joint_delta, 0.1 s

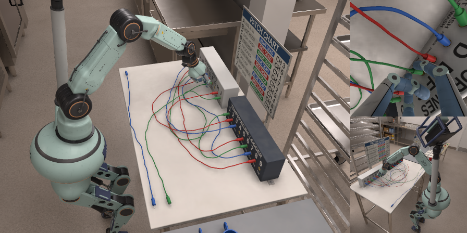R joints -19 29 92 -25 27 38, 593 176 52, 43 0 -90, 90 1 43, 28, tips 0 29 103, 17 9 147, -17 9 147. Torso joints 222. Base. Camera 131 -1050 1037, 18 71 -68, 97 -24 0

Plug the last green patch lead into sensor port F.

R500500500500500499488t500500499i492495500m508496500 B500500500
